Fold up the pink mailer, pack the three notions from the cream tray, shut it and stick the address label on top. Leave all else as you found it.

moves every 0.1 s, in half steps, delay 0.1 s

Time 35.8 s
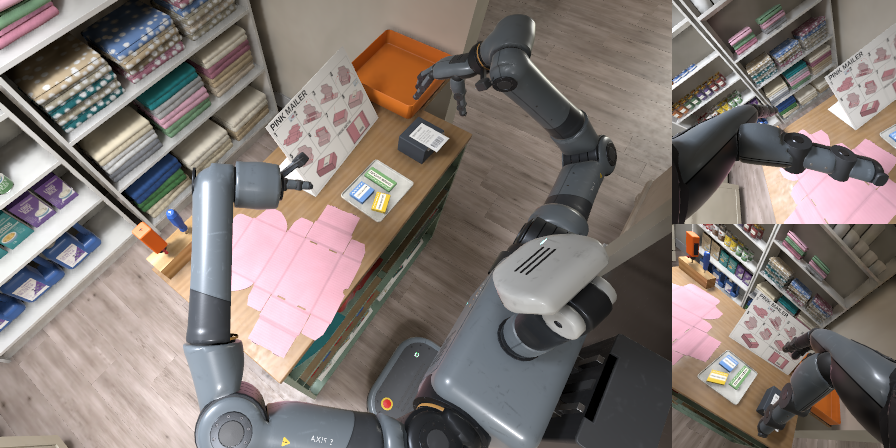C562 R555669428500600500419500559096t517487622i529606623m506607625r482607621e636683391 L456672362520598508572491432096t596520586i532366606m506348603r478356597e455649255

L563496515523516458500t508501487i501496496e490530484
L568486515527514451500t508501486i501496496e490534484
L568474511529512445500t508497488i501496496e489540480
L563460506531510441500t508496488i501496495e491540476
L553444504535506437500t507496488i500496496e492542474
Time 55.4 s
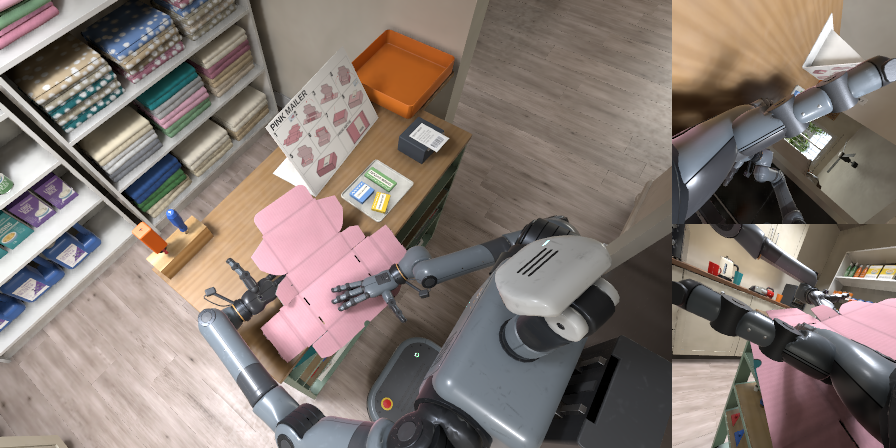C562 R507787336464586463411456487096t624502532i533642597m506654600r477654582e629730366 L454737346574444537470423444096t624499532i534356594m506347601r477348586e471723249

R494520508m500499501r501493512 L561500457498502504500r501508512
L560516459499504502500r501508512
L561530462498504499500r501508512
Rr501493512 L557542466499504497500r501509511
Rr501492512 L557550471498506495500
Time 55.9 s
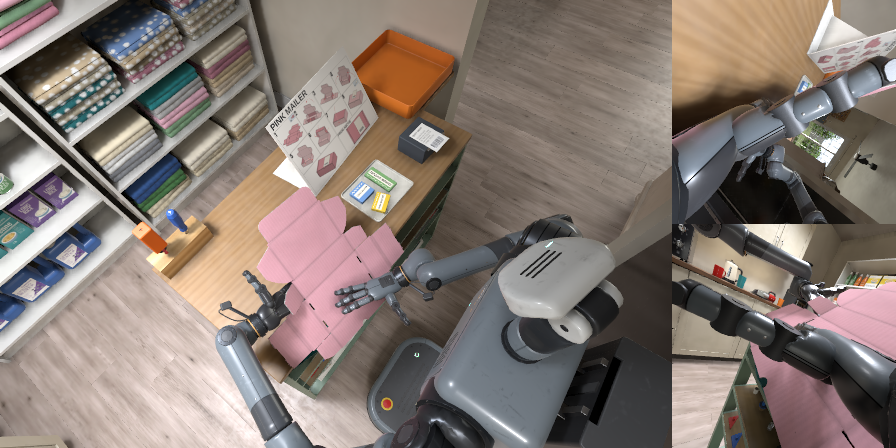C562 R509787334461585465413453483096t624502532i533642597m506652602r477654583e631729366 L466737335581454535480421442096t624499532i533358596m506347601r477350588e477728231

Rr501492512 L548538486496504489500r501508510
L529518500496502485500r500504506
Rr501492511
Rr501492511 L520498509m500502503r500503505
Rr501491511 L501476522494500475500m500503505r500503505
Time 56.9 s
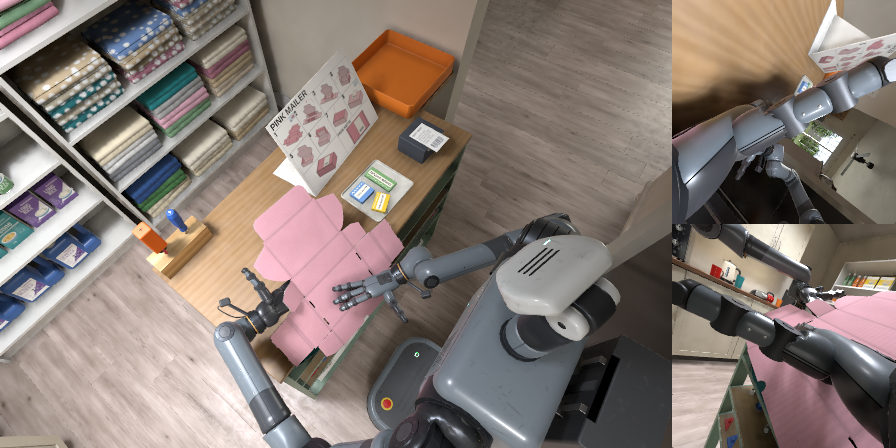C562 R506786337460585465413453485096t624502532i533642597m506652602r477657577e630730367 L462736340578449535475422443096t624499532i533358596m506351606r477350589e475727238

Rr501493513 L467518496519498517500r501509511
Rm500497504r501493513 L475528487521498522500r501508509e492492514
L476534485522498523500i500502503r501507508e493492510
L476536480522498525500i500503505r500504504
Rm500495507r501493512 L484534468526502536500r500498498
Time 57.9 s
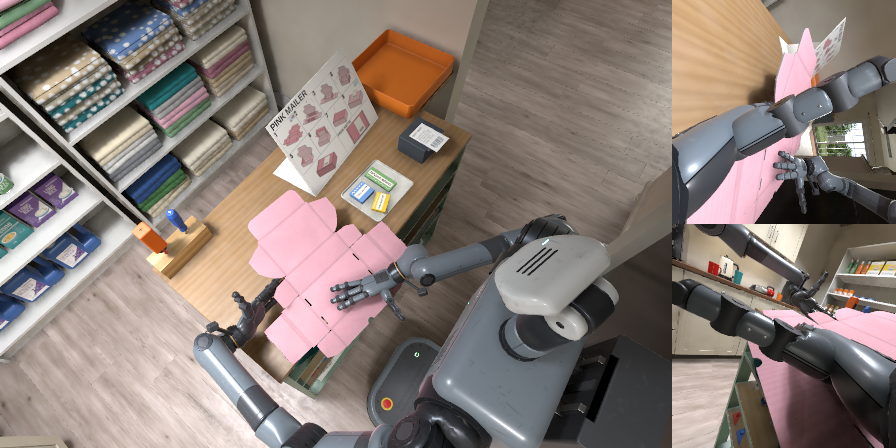C562 R506787337466586462410458487096t624502532i533642597m506654600r477654582e628731367 L452752327598487516508454412096t624499532i533358598m506348602r478356597e473726242

Rm500498502r501492512 L485542469537512554500i500497495
Rm500500499r501492511 L486542478534518555500i500499498r500500499
Rm500498502r501493510 L485542484533520554500i500500499r500499498
Rm500496504r501492510 L482542487533520552500i500499499r500500499
Rm500495506r501491511 L477542492533520552500
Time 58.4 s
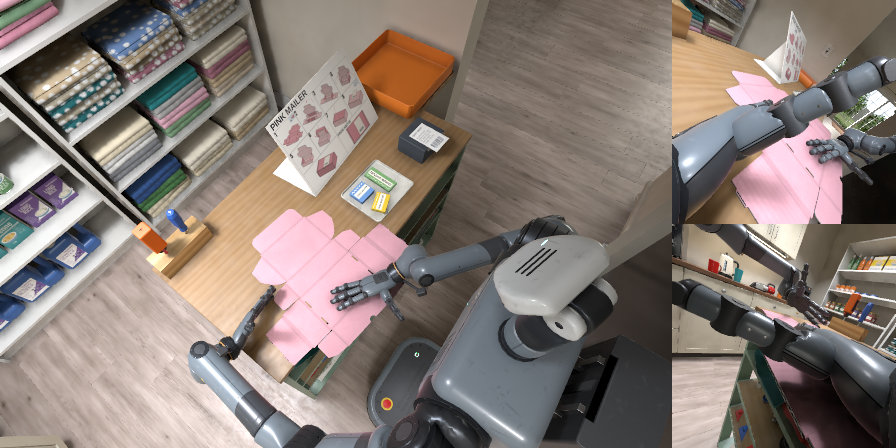C562 R506788337468586461409460487096t624502532i533642597m506654599r477650589e628731366 L447767318593536507509495401096t624499532i533356595m506347601r478355596e472725243

Rm500494507r501491511 L474538495531520553500r500501501
Rr501491511 L471536496531520553500i500501500
Rm500495506 L470534499533520552500i500501501
Rm500496505r501491510 L469530506533520552500i500502502e491488511
Rm500497504r501491511 L468528508533522552500i500502502e492490512
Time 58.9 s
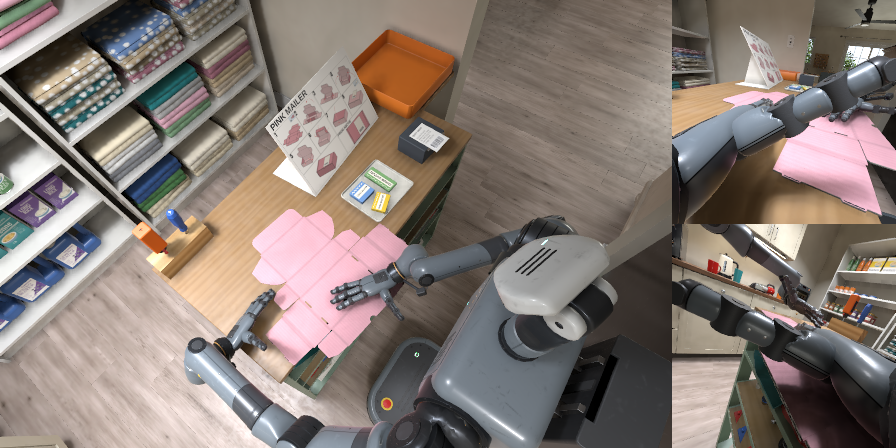C562 R506787337467586462409460487096t624502532i533642597m506652602r478648592e628731366 L440777317571570509489524404096t624499532i534355594m506347601r478356597e471724246

Rm500498503 L465522509533522552500e498498514
Rm500500499 L466518511533522552500
Rm500504495 L467514514532522552500
Rr501491511 L470510513531520549500
L481506509521514531500
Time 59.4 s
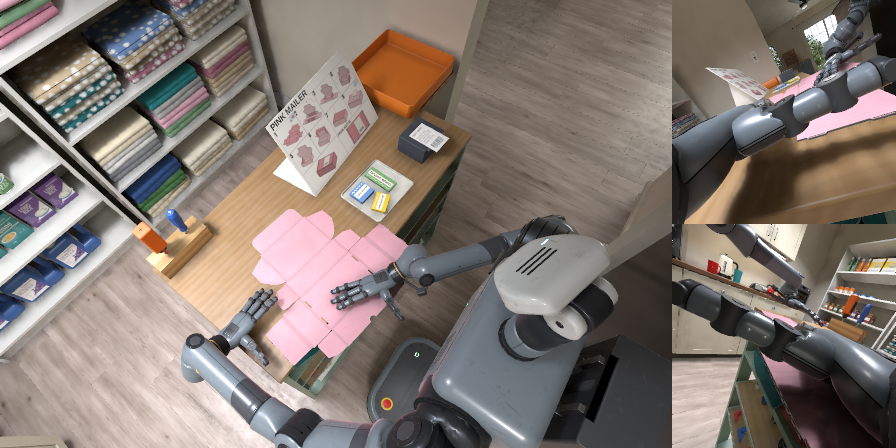C562 R506787337467586462409459487096t624502532i533642597m506652603r478648592e628731366 L430783321535590525455540420096t624499532i533357596m506347601r478356597e470723249

Rm500504495r501491511
Rm500501499 L497500501501500503500
hold
Rm500499501
Rm500499502 L501502498
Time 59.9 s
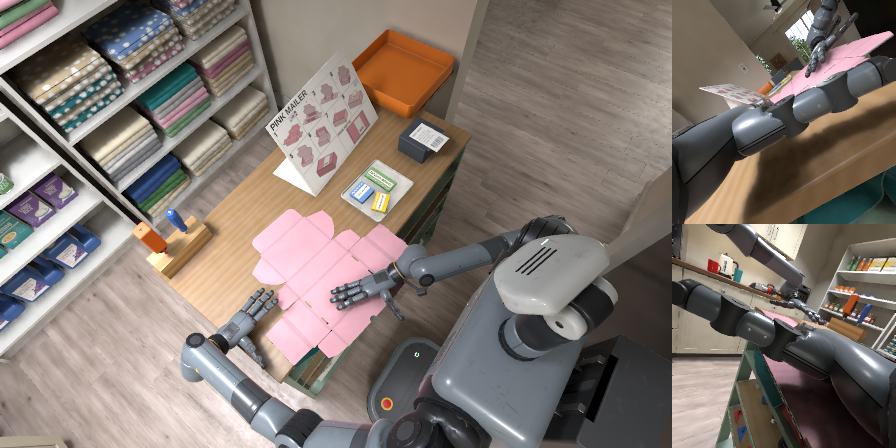C562 R506788337467586462409460487096t624501532i533642597m506657597r478649591e628731366 L427784322524592532445540427096t624499532i533357596m506347601r478356597e471723249

Rm500498503 L510498492493492490500
Rm500497503 L523492484485484480500
Rm500500499 L530486478480480476500
Rm500500499 L531484479480480476500
Rm500499501 L531484481483480475500
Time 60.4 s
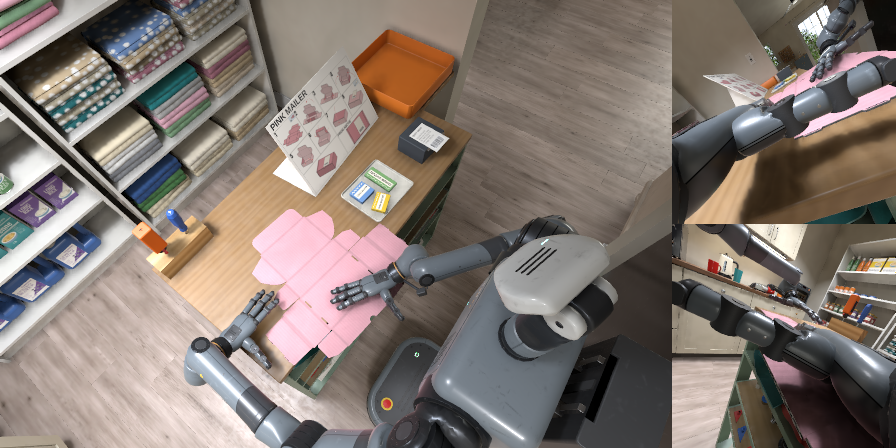C562 R506788337467586462409460487096t624501532i533642597m506654601r478649591e628731366 L432782319531591526456538418096t624499532i533357596m506347601r478356597e474726242

L527484484483480475500
L526484486481480474500
L526482486481480474500
L526482486482480477500e512502464
Rm500499501 L525480489482482477500
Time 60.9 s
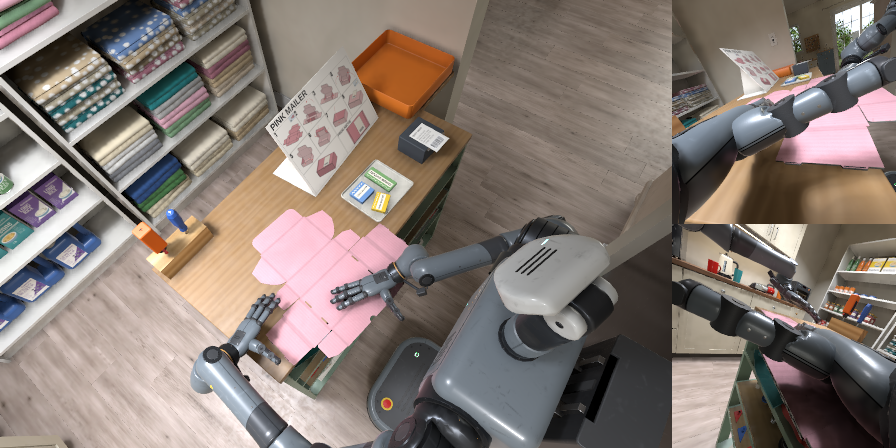C562 R506788337467586462409460487096t624501532i533642597m506653601r478649592e628731366 L440777314548586517481529406096t624499532i533357596m506347601r478356597e479730232

L524478491483482475500
Rm500499502 L523478493481480474500
Rm500498503 L520478494481480474500
L520478496481480474500
L519476497482480477500
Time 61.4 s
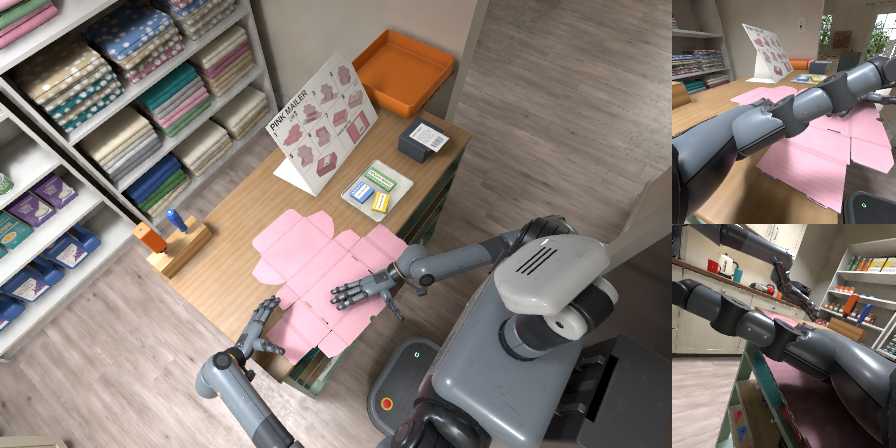C562 R506788337467586462409460487096t624501532i533642597m506653602r478649592e628731366 L447770311565575512505510401096t624499532i533357596m506347601r478356597e482730223

Rm500498502 L517476497482480477500
Rm500501499 L516476498483480475500
Rm500503496 L513478501481480474500
Rm500504495 L513486501482480477500
L514500498483482479500
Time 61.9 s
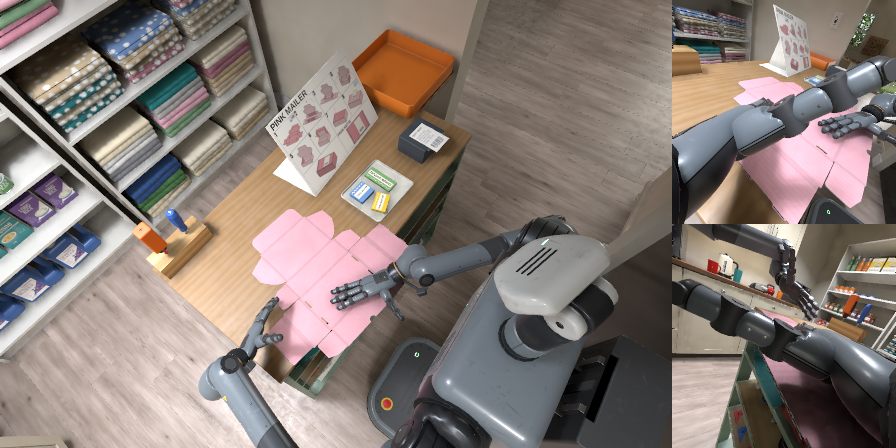C562 R506788337467586462409460487096t624501532i533642597m506654601r478649592e628731366 L452764310577563512522491403096t624499532i533357596m506347601r478356597e483729219

Rm500499501 L513524495489488486500
Rm500498502 L510542492496496494500
Rm500498502 L511534490
R503508497m500498502 L510518487
L510514487r500503504
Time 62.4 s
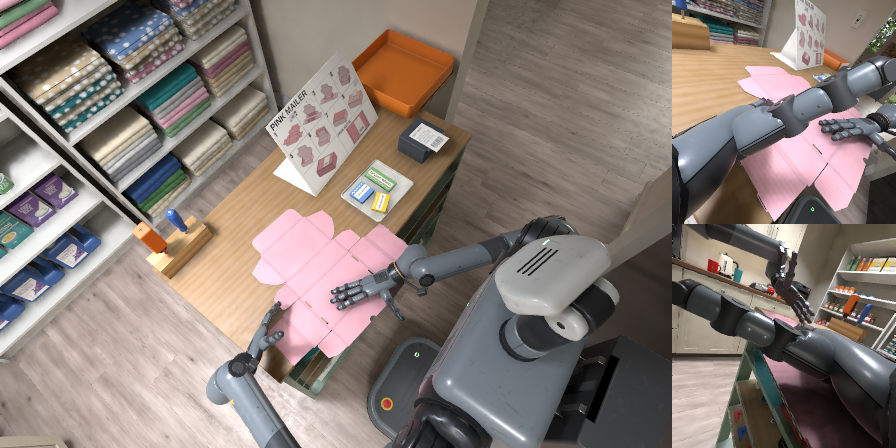C562 R506788337467586462409460487096t624501532i533642597m506654600r478649592e628731366 L456768309581557515530483406096t624499532i533357596m506347601r478354594e486730217

R501508498 L509510484r500503505
R500508496 L508508482494498495500r500504505
R497508492 L506508483494496495500r501507509
R493508490r501491511 L504508482494494495500r501507509
R491508487 L503508479494494495500r500502503
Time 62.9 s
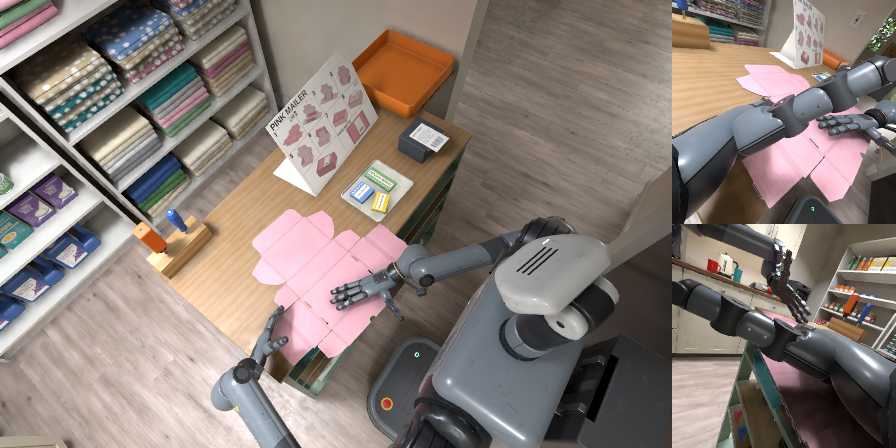C562 R506787337467586462409460488096t624501532i533642597m506653601r478648592e628732365 L458768306581557516531483406096t624499532i533357596m506347601r478353594e489730213

R487508485 L503510475494492495500r500497496
R488510483r501493508 L503510475494490493500r500496495
R489510486r501495507 L500510476494490493500r500497495
R489510486r501496505 L498508479494492495500r500497495
R491508491r501494507 L498508484495492496500r500500499
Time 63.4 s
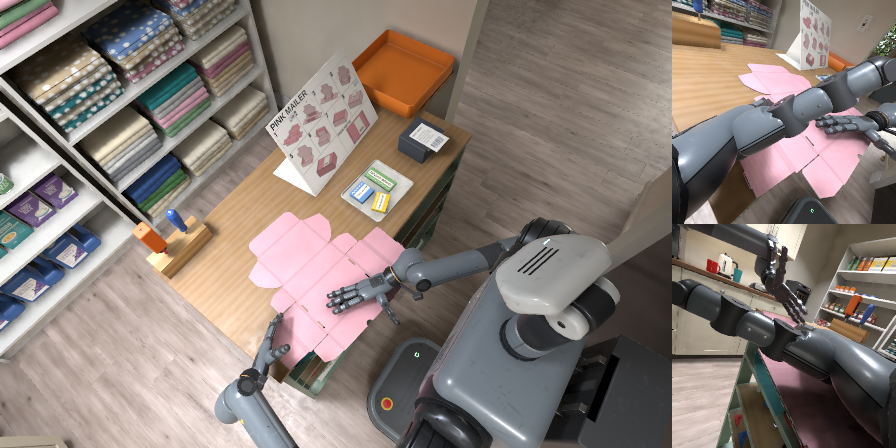C562 R503787334467586462409460488096t624501532i533642597m506653601r478648593e626735362 L459768301580556522537483409096t624499532i533357596m506347601r477350589e493730208

R494508493 L499506488r501507509
Rr501493509 L495498498r501508511
R499508497r501491511 L490490502r501509511
L491484505r501508510
Rr501492510 L493478506r501507509
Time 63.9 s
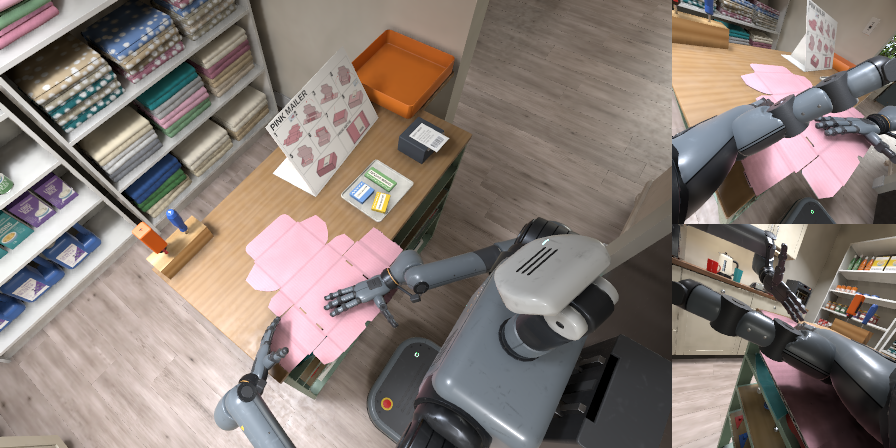C562 R501787332468586462409460488096t624501532i533642597m506653601r478648592e624736361 L458767300579556524540482410096t624499532i533357596m506347601r478352592e494730207

Rr501493508 L493474506r500503505
Rr501495506 L494476504
Rr500499502 L495486502r500498498
Rr500503496
Rr500504495 L497500501r500498497
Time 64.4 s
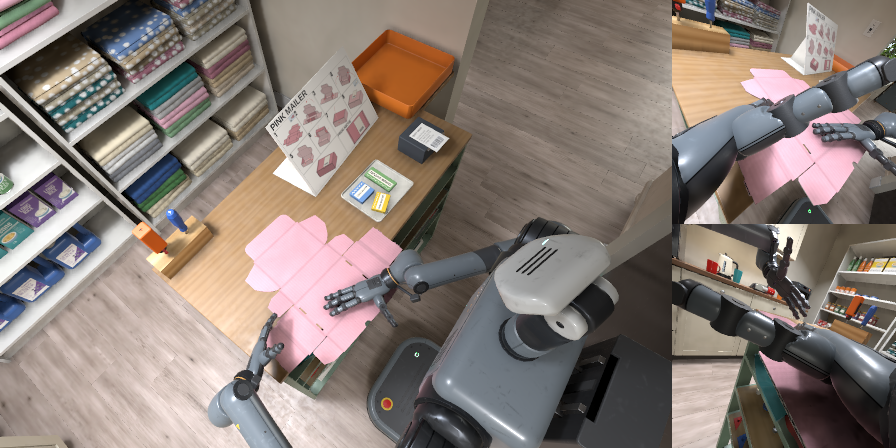C562 R501787333467586462409460488096t624501532i533642597m506653601r478647594e624736361 L456762301580555523540480410096t624499532i533357596m506347601r478358600e492728207

Rr500503495
Rr500502496
Rm500498502
Rm500498504r500501498 L502504495500504500500
Rm500497505r500501499 L509510484500512500500
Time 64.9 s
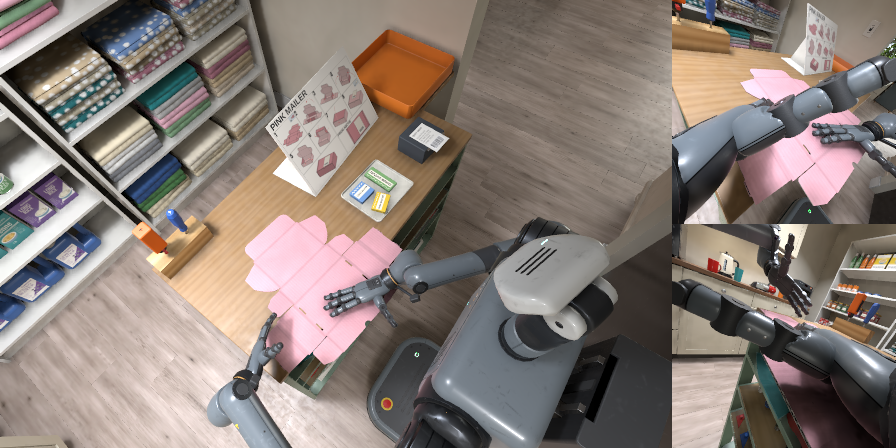C562 R501788332469587461409461487096t624501532i533642597m506654600r477651588e624736361 L456762301580555523540480410096t624499532i533357596m506347601r478356597e492728207

Rr500501500 L514516480500514500500
Rm500494507r500499502 L509522484500510500500
Rm500500499r500496505 L506524492
Rm500504495r501496506 L502524496498502499500
Rr501494508 L501522498
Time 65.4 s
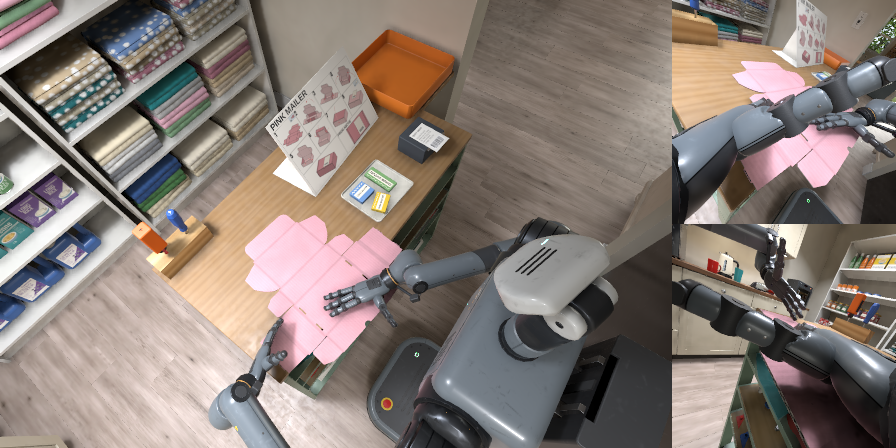C562 R501787332468587461409461487096t624501532i533642597m506653602r477650590e624736361 L459766297582555517532481407096t624499532i533357596m506347601r478356597e492728207

R501506503500498496500m500504495r501491511 L503520497496498498500r500501501
R499506506500496496500m500503496r501491511 L503516497495494496500r500501502
R499508506500492496500m500499500r501491511 L506514496494492495500r500503505
R501510507498492495500m500498502r501491511 L507512494493492492500
R501510507498492495500m500497504r501491511 L510510493493490492500r501507508
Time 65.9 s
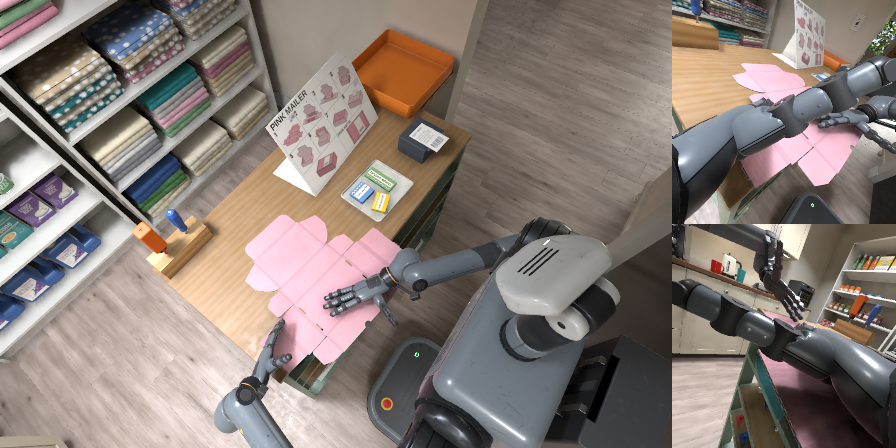C562 R501787333469587461409461484096t624501532i533642597m506657596r478648592e623735364 L460768297579558520535485407096t624499532i533357596m506347601r478354595e495729205

R500510509499492493500m500497504 L512510492493490492500r500501502
R502510510499492493500r501491511 L513510491493490492500r500497496
R503510508499492493500 L513510491493492492500
R501510507497494492500r501492510 L508510493493494492500r500497495
R500510504498496490500r501494507 L502502495494494495500r500498496
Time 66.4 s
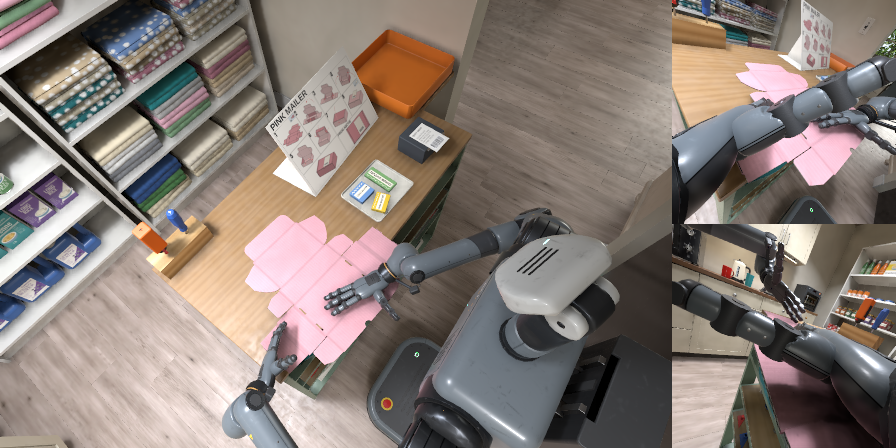C562 R501787335471586459411460477096t624501532i533642597m506653601r478647593e620730374 L463768296578557525541484410096t624499532i533357596m506347601r477350589e500729202

Rr500497504 L498490495r500499499
Rr500500501 L494480499
Rr500503496 L486476507r500501500
Rr500503495 L481478513r500504506
Rr500503496 L480480515499500497500r501506508
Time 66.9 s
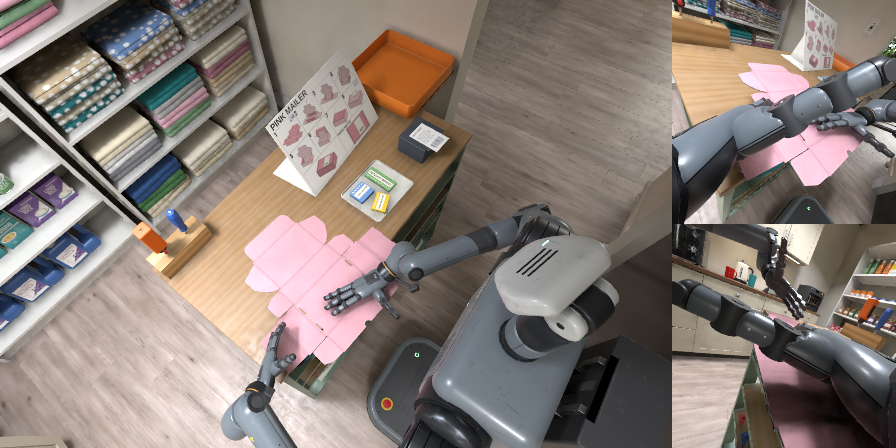C562 R501788335473587458411461476096t624501532i533642597m506654600r477650590e619730374 L462764296579556525542481412096t624499532i533357596m506347601r477350589e498728201

Rm500498503r500501498 L484484510r501505507
Rm500496505r500500501 L491492505
Rm500494507r501495508 L497498501500500500500
Rm500496505r501492512
Rr501492511
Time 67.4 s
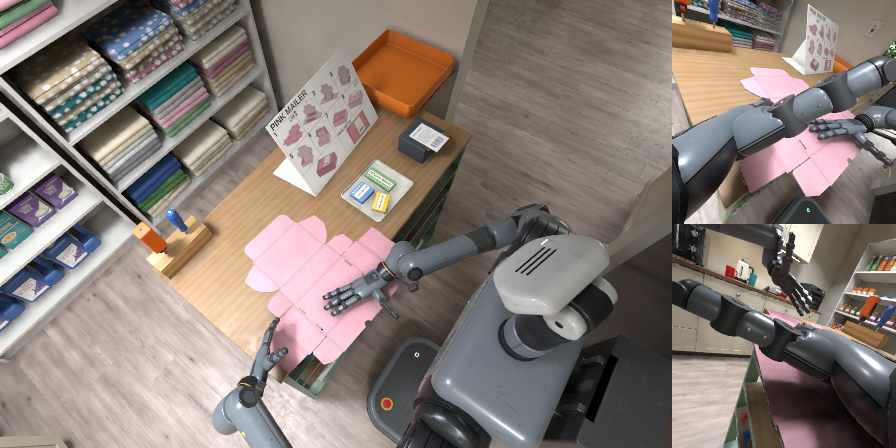C562 R501788335474587458411461476096t624501532i533642597m506655600r477651588e619730374 L459761298579556525542480411096t624499532i533357596m506347601r478355597e496728203

R502506501m500498502r501491511 L492504507500504500500
R502504501m500501498r501491511 L477506518500510500500
R503502499m500504495r501491511 L464508526500512500500
R504500500m500503496r501491511 L464512526500512500500
R504498500m500499501r501491511 L474516519500510500500
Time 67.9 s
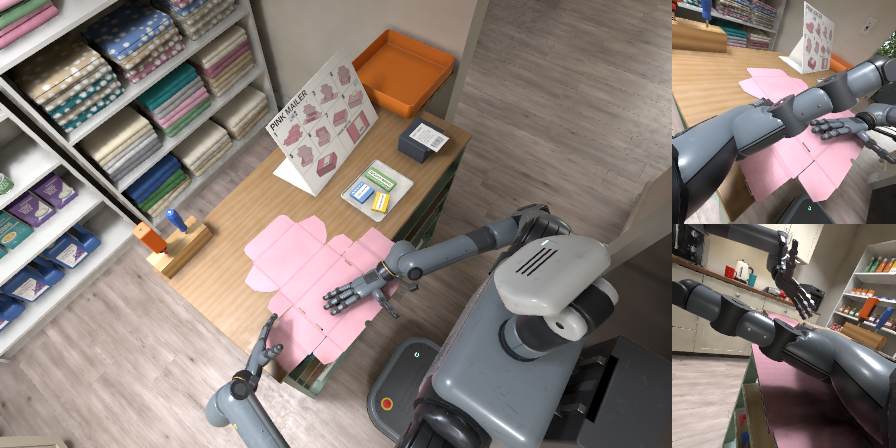C562 R501787335473587458411461476096t624501532i533642597m506654600r478648593e619730374 L455762301581555520537480409096t624499532i533357596m506347601r478356597e490728208

R504498500 L487522509
Rr501494507 L497526501
R503502499r500499501 L502526501499500502500
Rm500499501r500503496 L503522497
Rr500503495 L508518493
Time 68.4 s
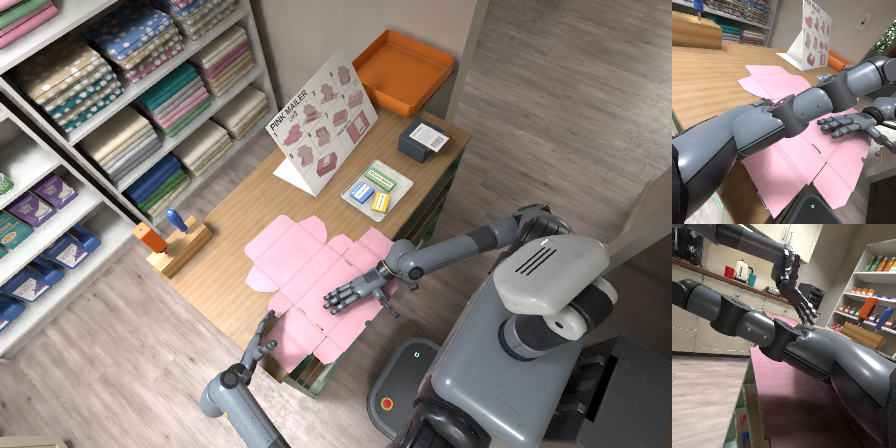C562 R501785335474587458411462477096t624501532i533642597m506654601r478645596e619730374 L452767303581556517532481407096t624499532i533357596m506347601r478356597e486729214

Rr500503495 L509514489r500502502
Rr500502496 L510510487r501504505
Rr500497503 L511508485r501507508
Rr501496506 L512508488494496495500r501509511
L512508488494494495500
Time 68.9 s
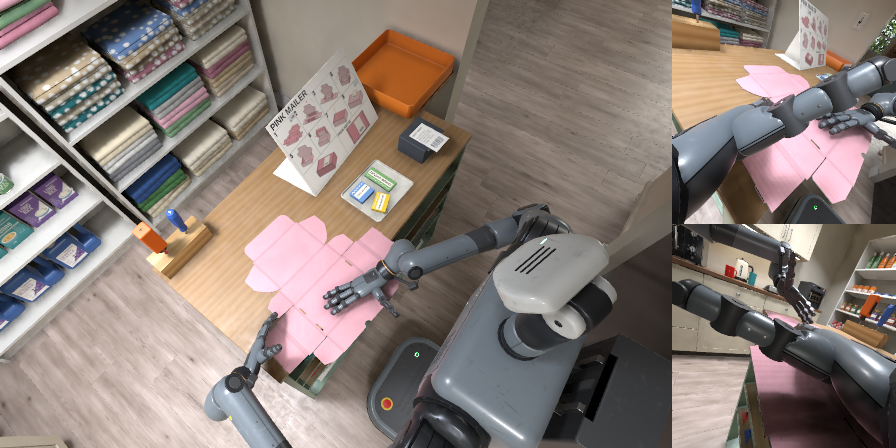C562 R501786335475587458410463477096t624501532i533642597m506653601r478649590e619730374 L454768302580557518532483407096t624499532i533357596m506347601r478352592e489729212

Rr500497505 L514508489494494493500r501509511
R501502498r501494507 L514508489494494493500r501509510
Rr501491510 L517508488494492493500r501508509
L517508488493492492500r501505506
Rr501491510 L517510488493492492500r500504504
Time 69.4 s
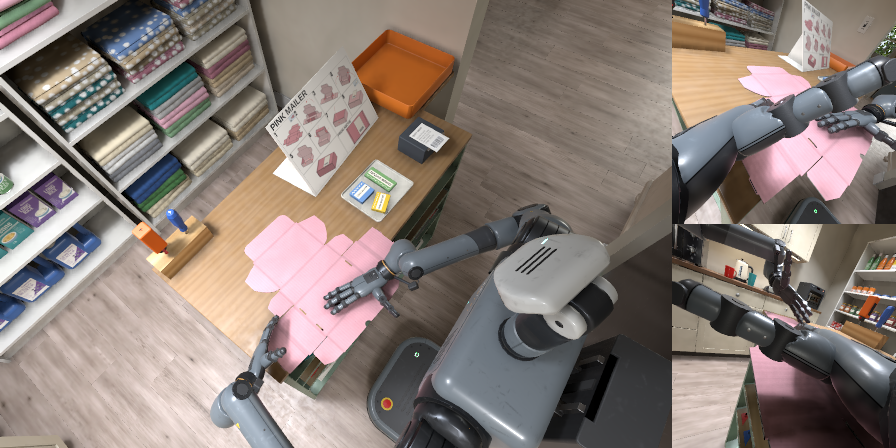C562 R501785335474587458410462477096t624501532i533642597m506653601r478646595e620730374 L456768300579557523538484409096t624499532i533357596m506347601r478355596e493730208

Rr501491509 L513510491494494493500r500502502
Rr501492508 L510510492494496493500r500501501
Rr501495505 Lr500503504
Lr501506507
Rr500497503 Lr501508510
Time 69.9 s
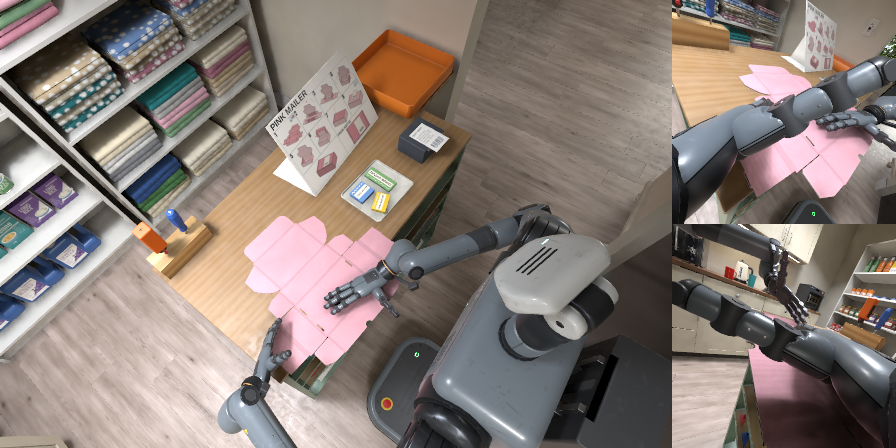C562 R501785335474587458411461477096t624501532i533642597m506653601r478643598e620730374 L459768299578557526541484410096t624499532i533357596m506347601r478351591e497730205

Lr501509511
Rr500497503 Lr501509511
L505506494r501509511
Rr500496505 L509506491r501509511
R500504500499500497500r501495505 L512506488r501508509
Rr501495506 L514506489r501504505e505492485
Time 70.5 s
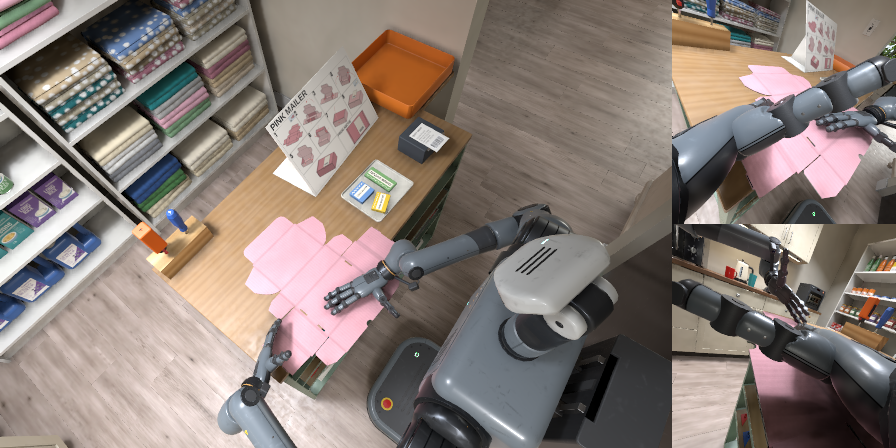C562 R501785335474587458411462476096t624501532i533642597m506653601r478645596e620730374 L459768298578557526542484411096t624499532i533357596m506347601r478353595e497730204

Rr501495506 L516506490r500499498
L516506490494500493500r500496495
L513506491r500496495
Rr500498502 Lr500496495
Rr500501499 L498500499r500497495
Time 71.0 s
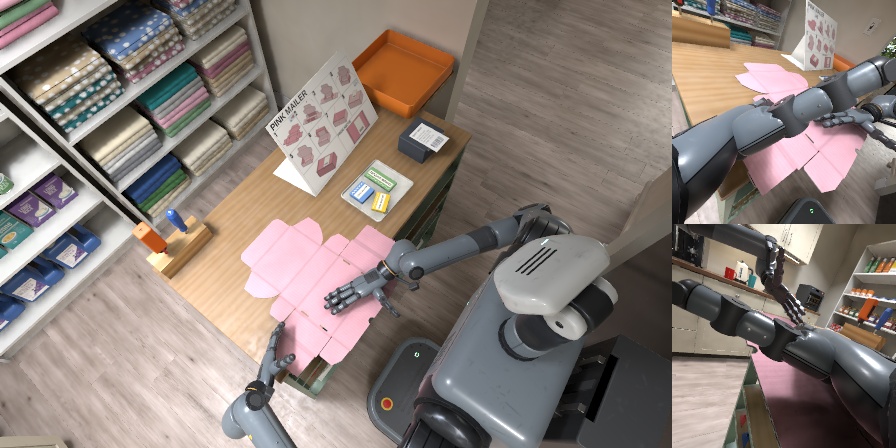C562 R501785335473587458411461477096t624501532i533642597m506653601r478644598e620730374 L462768296578557526542482411096t624499532i533357596m506347601r477350590e499729201

Rr500503496 L487490509r500499498
Rr500503495 L477480516r500504505
Rr500503495 L476478520r501507510
Rr500504495 L477478522r501507509
L477480522
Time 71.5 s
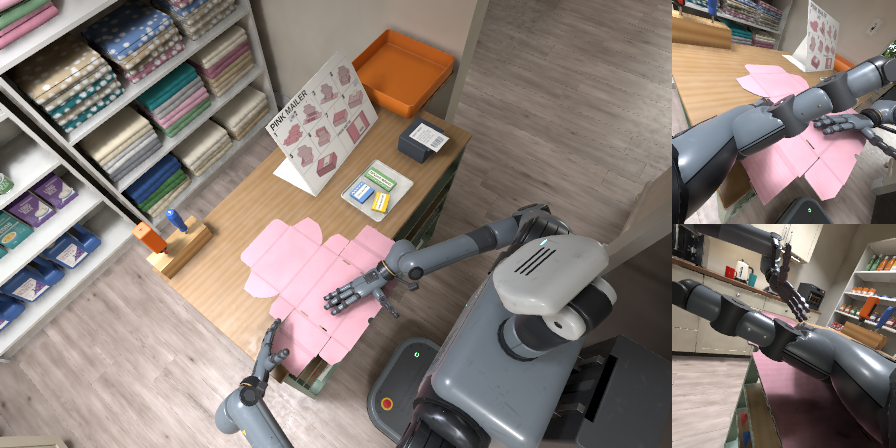C562 R501786335474587458410462476096t624501532i533642597m506653601r478647594e620730374 L458764299579555525542480411096t624499532i533357596m506347601r478353594e493728205

Rr500503495 L479484517
Rr500499502 L490492508
Rr501495506
Rr501495507
Rr501495506
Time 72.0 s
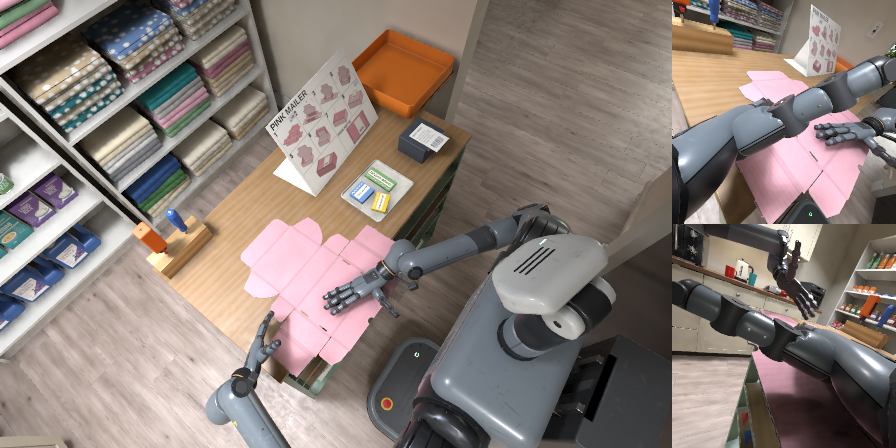C562 R501786335475587458410463477096t624501532i533642597m506653601r478648592e619730374 L455762302580555525541480411096t624499532i533357596m506347601r478356597e491728207

R511488496497498497500r501493508 L496498498501496494500
R530460487493498490500r501491509 L486494496502490481500
R548444482488496483500r501491509 L481490494502486470500
R557454482481496478500r500500501 L479486493502486466500
R558470484477494474500r500504496e523464521 L478486495500486465500
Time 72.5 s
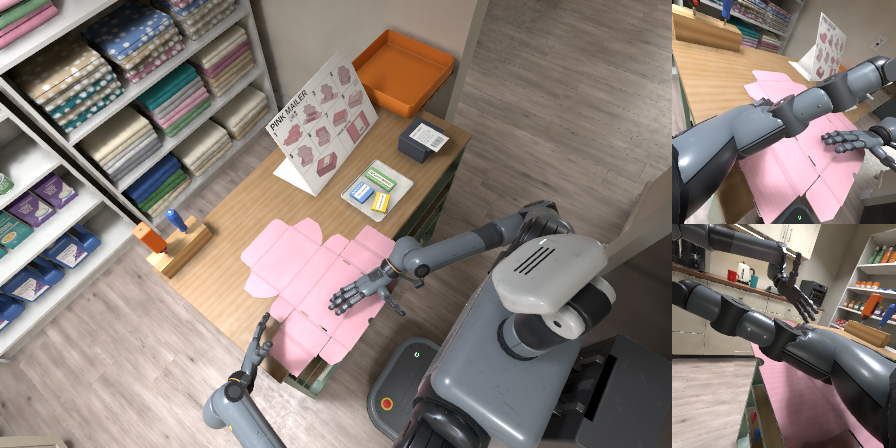C562 R507779333481586453408467477096t624501532i533642597m506653601r479638603e624726376 L452760302584545530544475414096t624499532i533357596m506347601r478356597e490728208

R557476486476494471500r499506494 L478486501499486464500
R556474488476494471500 L479488508499488464500
R553476489476494471500 L479486512499488464500
R549486489477490472500r500501499 L479486512497490463500
R539504487480486476500 L477488512497490463500
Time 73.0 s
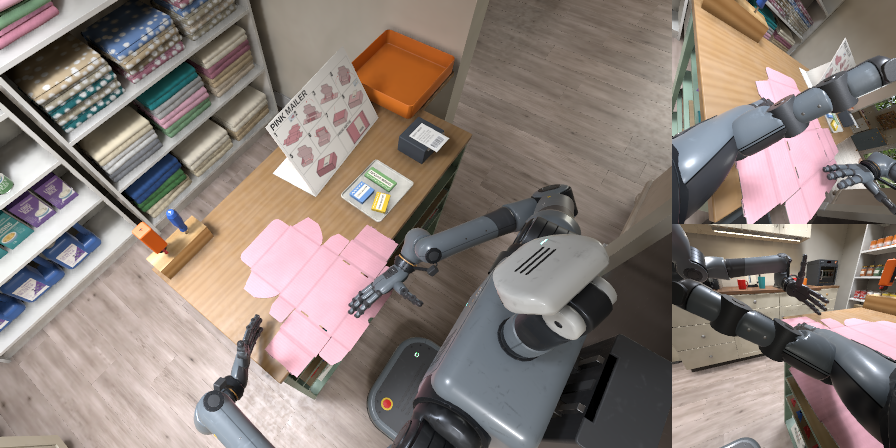C562 R525770327506574433403487477096t624501532i533642597m506653601r478644598e630716382 L446755303590513541543457420096t624499532i533357596m506347601r478356597e486729214

R525518487486486483500 L477490512497490463500
R510524493493492492500t500499500 L477492512497490463500
R501524498 L476492513496490465500
R500524500r500499501 L475494511494490464500
R500518500r500500499 L474494510496490465500
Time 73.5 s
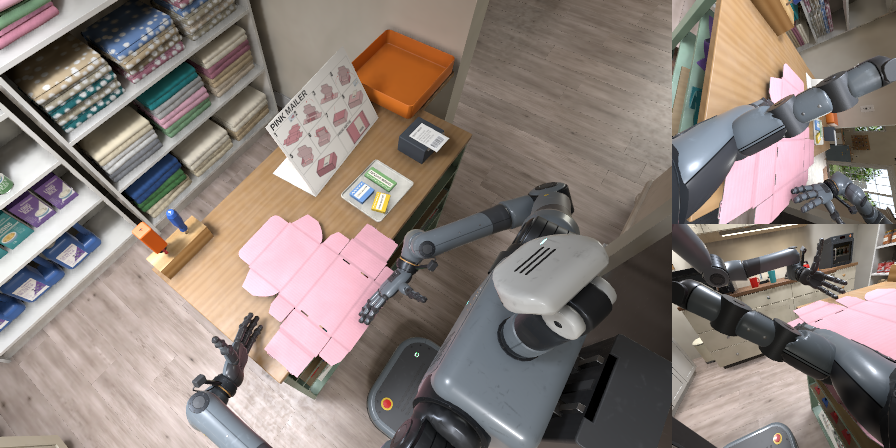C562 R530775325518567428405494471096t624503533i533642597m506653601r478645596e627718382 L440751307586485549532441426096t624499532i533357596m506347601r478356597e483729219

R500510500 L474498510497490463500
L473498512497490463500
Rr500499501 L474500510497490463500
Rr500498503 L472502509496490465500
Rr500496505 L472504509496490465500
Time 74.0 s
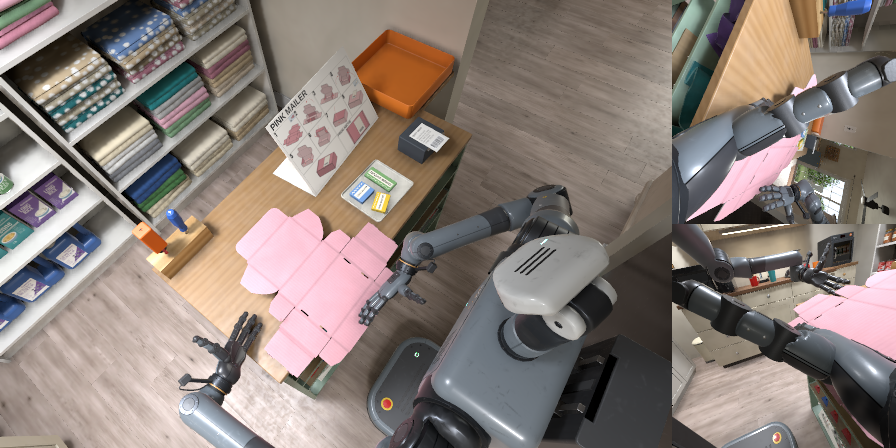C562 R529777325518567428405494471096t624503533i533642597m506653601r478645595e627719381 L433750310573462557518431430096t624499532i533357596m506347601r478356597e480729224

L472506509496490465500
Rr500496505 L473506507497488463500
R500500500 L475508506497488463500
Rr500500501 L475510506497490463500
Rr500503497 L478510505495492472500
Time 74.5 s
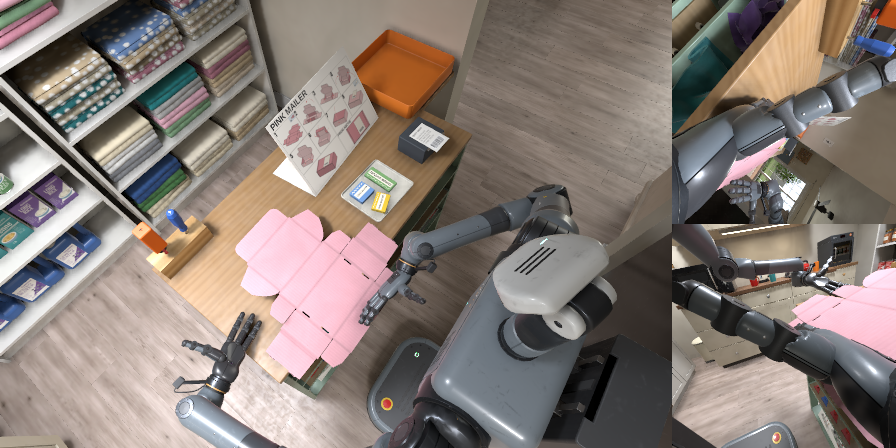C562 R529777325518567428405494471096t624503533i533642597m506653601r478641600e627719381 L425751313551443565500425434096t624499532i533357596m506347601r478356597e479729229

Rr499505494 L488504503498496486500
Rr500504495 L497502501
Rr500504495
Rr500504495
L508500510500504500500
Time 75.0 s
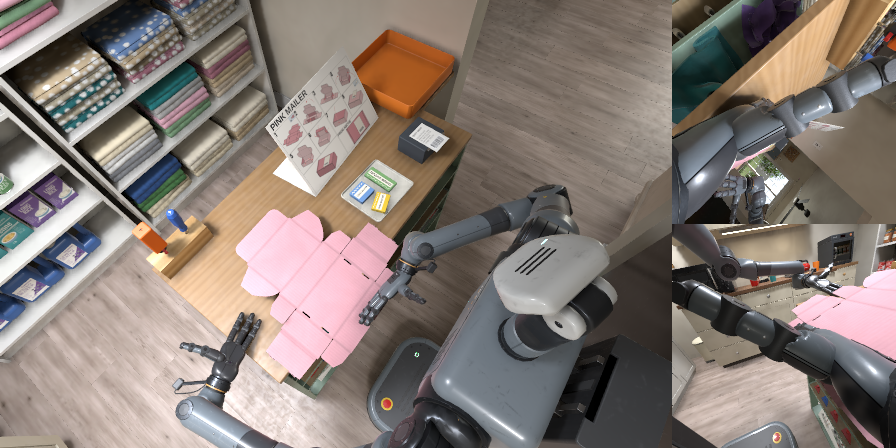C562 R530777325518567428405494471096t624503533i533642597m506653601r478645597e627719382 L421752314541438567492424435096t624499532i533357596m506347601r478356597e478729231

R499504502r500503495 L526502536500512500500
R499506502r500503495 L541502556501518498500
R499508502r500503495 L544500564501520498500
R500506500 L545502562500520500500
L545500562502520501500
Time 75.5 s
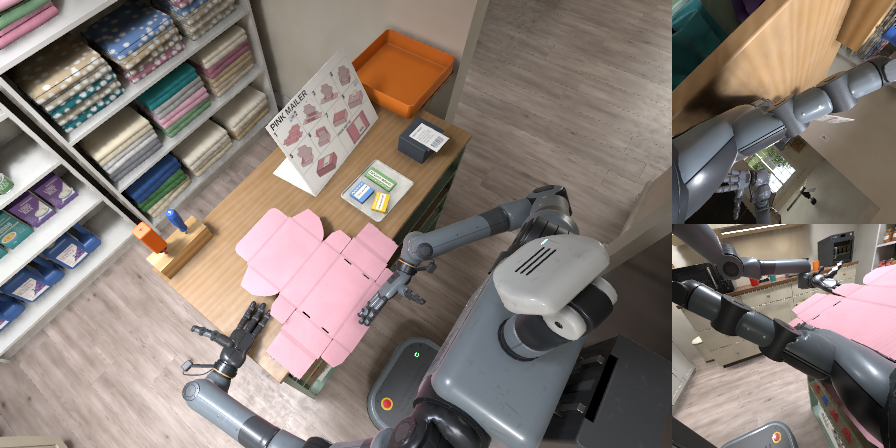C562 R529778326518567428405494471096t624503533i533642597m506653601r478647593e626719381 L429752323548438562484425436096t624499532i533357596m506347601r478356597e477729237

Rr500504495 L545502562503520499500
L545502562500520500500
R493484501502502501500r500503495 L537500550500516500500
R479448502505508504500r500499501 L519500526r500499500
R467440505508512510500r501494508
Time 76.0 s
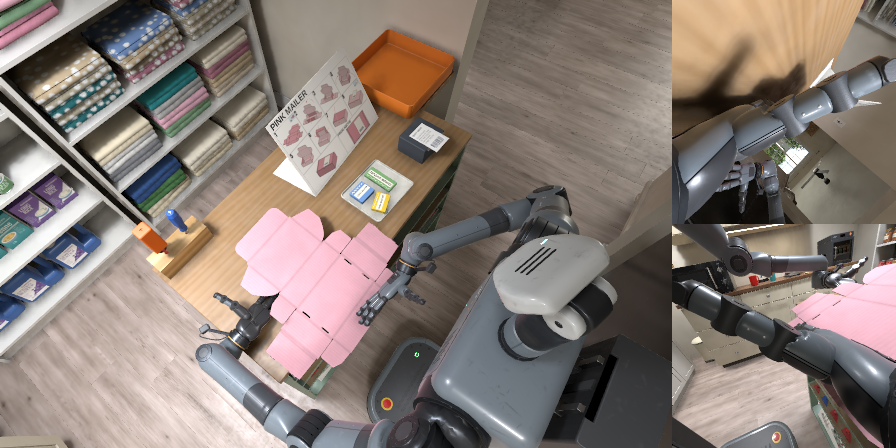C562 R529777326518567428404494471096t624503533i533642597m506653601r477651588e627719381 L441752338558437552473426439096t624499532i533357596m506347601r478356597e476728250

R460470511516514518500r501492510 Li500501502
R455500517522514523500r501495507 Li500502504r500499499
R453514521523514526500r500498502 Li500504505r500498498
R451520522523512526500 Li500502503
R451522522525512527500 Li500500499r500496495
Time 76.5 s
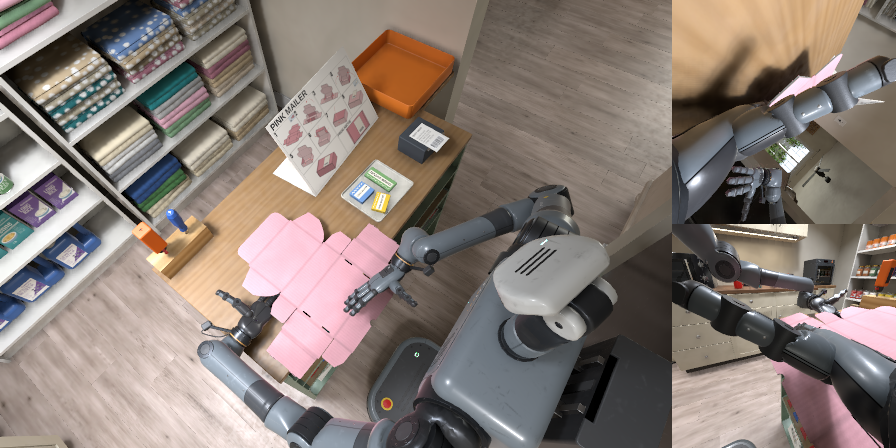C562 R517771330497579439404482481096t624503533i533642597m506653601r478644597e627719381 L442752339558437551472426439096t624499532i533359599m506347601r478355597e476728250

R448520523525514527500 Li500496495
R446522526525514527500 Li500496495
R457526522521510522500 Li501496495
R477532512 Li500496495r500497495
R494536504503502503500 Li500496495
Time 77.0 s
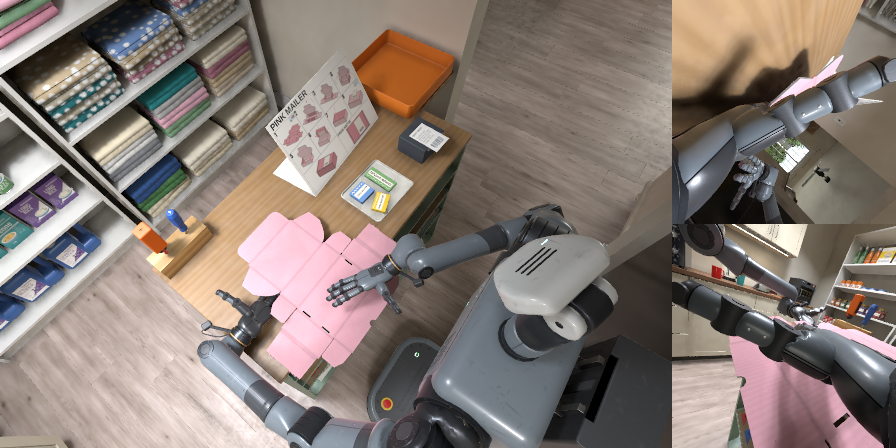C562 R503778337472587460408464485096t624503533i533642597m506653601r478644597e625729372 L442752339558436551472426439096t624499532i533358597m506347601r478354596e476728250

R500538500
R501538498 Li500496495
R502540501r500498503 Li500497495r500496495
R499536502 L497500501i500497495
R495530506r500497505 L494500504i500497495
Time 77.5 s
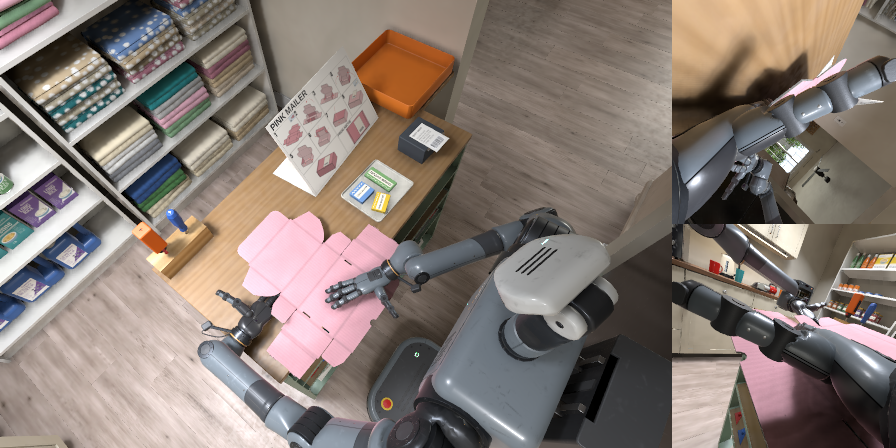C562 R502787338469587461409461485096t624503533i533642597m506653601r477650590e623730372 L442752339558436551472426439096t624499532i534353592m506347601r478355596e476728251

R491524509r501495507 L490500507
R488522512m500498504r501492511 L489502510i500497495r500497495
R491522511m500496506 L490502508i500497495
R494520508
Rm500492510 Li500498497
